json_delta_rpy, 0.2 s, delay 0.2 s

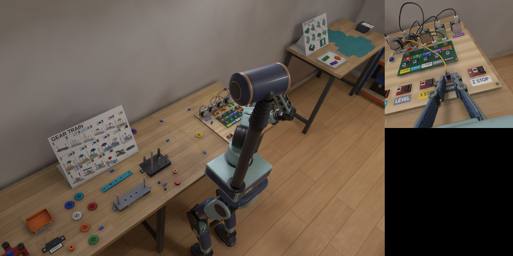R 265 -478 46, 70 2 -71, 3 -100 0, 21. Base. Camera -479 892 1384, 49 -51 -71, -65 -76 9

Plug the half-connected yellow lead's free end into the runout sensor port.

{"arm": {"position": {"x": -19.8, "y": -1.0, "z": 19.4}, "rotation": {"roll": -0.1, "pitch": 0.1, "yaw": 0.0}, "grip": 0.23}}
